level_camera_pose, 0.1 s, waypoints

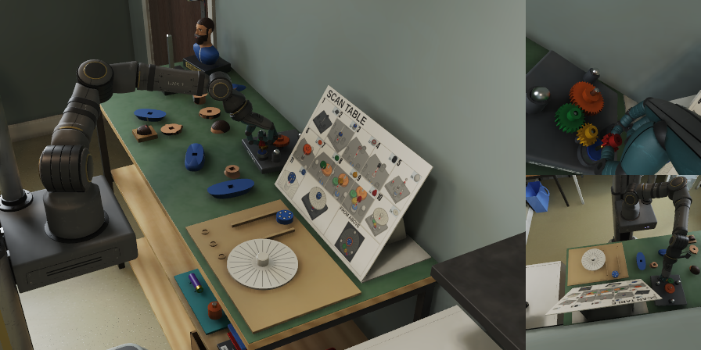R -1 979 1591, 2 100 -1, 100 -2 -7, 6, tips 15 26 90, 15 51 91, 5 38 53. Base. Camera 1037, 0 56 83, 100 0 0
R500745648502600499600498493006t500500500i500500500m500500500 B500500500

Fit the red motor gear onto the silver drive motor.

R500745648501600499600499493000t501505498i501495498m500499501 B501501500
